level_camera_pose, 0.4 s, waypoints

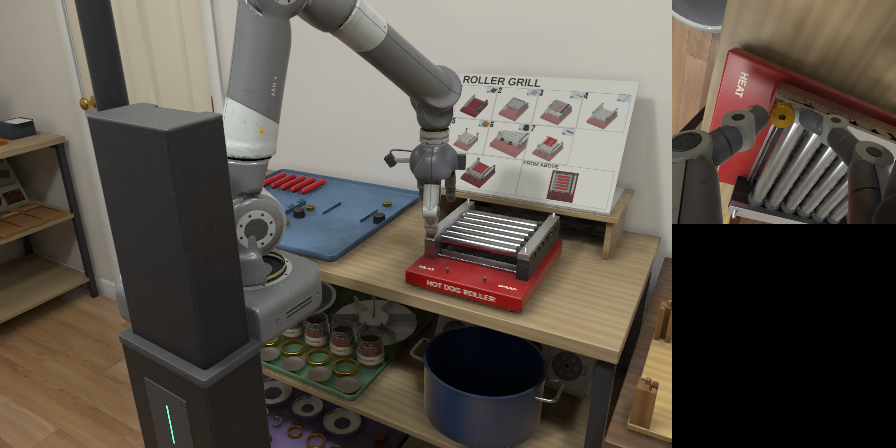R 186 496 1163, 0 100 0, 24 0 97, 29, tips 0 -27 175, 30 124 157, 0 25 178, -30 124 157. Base. Camera 620, -2 39 92, 100 5 0
R547624541500600500524500597029t500500500i500500500m500500500r500500500 B500500500

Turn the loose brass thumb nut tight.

R546624541500600500449500586029r500499501
